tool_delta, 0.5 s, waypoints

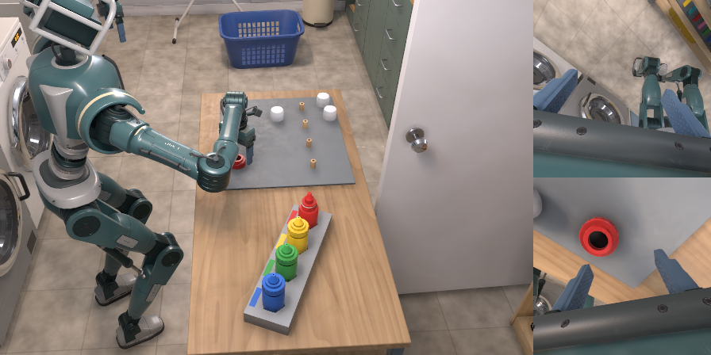R -94 1137 1336, 0 100 -1, 81 -1 -58, 81. L -548 940 1798, 1 100 0, 55 0 -83, 110. Base. Camera 2017, 0 68 73, 100 0 0

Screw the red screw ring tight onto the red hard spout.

R527470513500501469500 L500500500
